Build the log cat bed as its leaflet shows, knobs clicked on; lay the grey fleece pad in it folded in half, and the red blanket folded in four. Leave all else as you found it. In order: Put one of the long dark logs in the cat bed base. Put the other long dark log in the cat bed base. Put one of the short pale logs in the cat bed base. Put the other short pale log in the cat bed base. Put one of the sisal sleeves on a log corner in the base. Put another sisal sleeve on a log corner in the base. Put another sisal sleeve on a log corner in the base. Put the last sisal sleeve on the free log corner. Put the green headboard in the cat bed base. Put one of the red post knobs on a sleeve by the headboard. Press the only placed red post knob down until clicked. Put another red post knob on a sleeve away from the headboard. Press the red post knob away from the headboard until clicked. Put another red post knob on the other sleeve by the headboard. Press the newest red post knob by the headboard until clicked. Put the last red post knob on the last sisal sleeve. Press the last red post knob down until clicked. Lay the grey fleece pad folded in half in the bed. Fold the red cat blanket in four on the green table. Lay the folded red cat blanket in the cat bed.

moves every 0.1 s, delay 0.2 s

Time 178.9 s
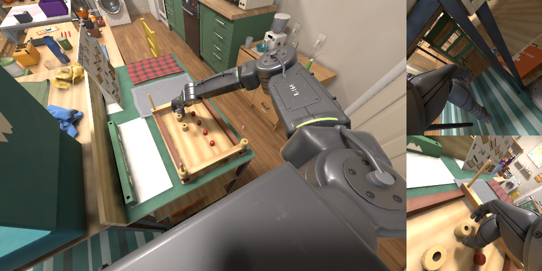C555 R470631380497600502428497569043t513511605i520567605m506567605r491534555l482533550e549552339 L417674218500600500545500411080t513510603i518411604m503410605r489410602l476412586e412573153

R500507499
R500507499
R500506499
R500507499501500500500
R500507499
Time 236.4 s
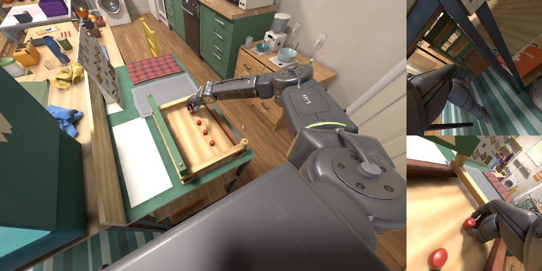C555 R487636388498600502428497569000t513538600i519545603m505542602r492534548l482535543e562561336 L417674218500600500545500411080t513510603i518411604m503410605r489410602l476412586e412573153

R500452499t501490506i501508504m501503503r500499506l501498505
R500463499t501493506i501504504m501500503r500499508l501498507
R500479499t500496504i500500502m501499502
Rt500501501i500496500
Rt502517493i498492496m499492495r499500500l499500500
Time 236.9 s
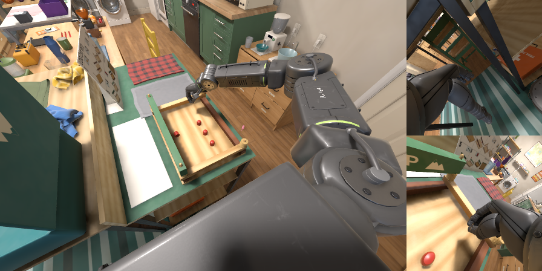C555 R487618388498600503428497569000t513535604i520545606m505544605r492534554l483533548e566553336 L417674218500600500545500411080t513510603i518411604m503410605r489410602l476412586e412573153

Rt504531482i496485492m498485490r500500497l500500498
Rt503522489i497490495m499489494
Rt501511496i499494498m500495498l501501498
Rt500499500i500499500m500500501r500500498l501500498
Ri500499500r500500498l500500498
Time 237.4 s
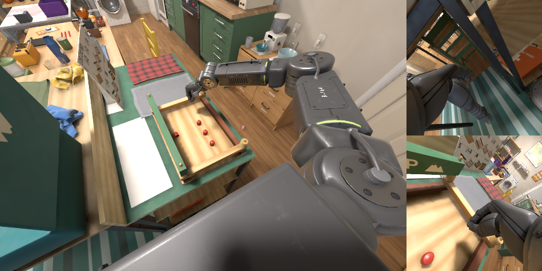C555 R487617388498600502428497569000t512541603i519543605m504540604r492534553l482533548e567553335 L417674218500600500545500411080t513510603i518411604m503410605r489410602l476412586e412573153

Rr500500498l500500498
Rr500501499
Ri500498499
hold
Rl500500501
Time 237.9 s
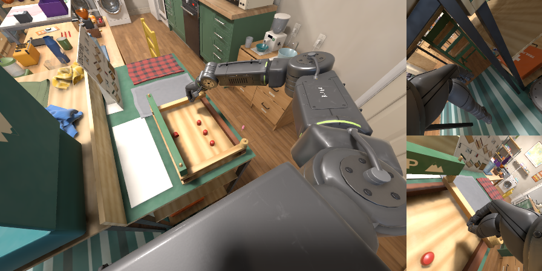C555 R487618388498600502428497569000t513538603i520544606m504541605r492534550l482534545e567553335 L417674218500600500545500411080t513510603i518411604m503410605r489410602l476412586e412573153

hold
R501501498t499500500i499500500m500501500r500500501
R503502495t499491501i501507501m501510501r500500502l500500501
R505504491t499480501i501516501m500519501r500498503l500500501
R507506487t499477501i500519500m500521501r500498503l500500501
R508507485m500514500r500499502l500500501
R509508484r500501502l500499503
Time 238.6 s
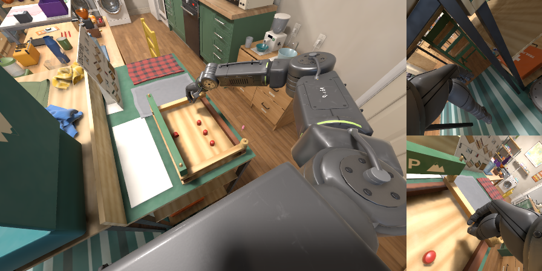C555 R488618387498600502428497569008t512530604i521550606m505550606r492534552l482534547e568553335 L417674218500600500545500411080t513510603i518411604m503410605r489410602l476412586e412573153

R508508483t501498500
R509508483i499500500
R508508484
R509508484
R508510484500499500500
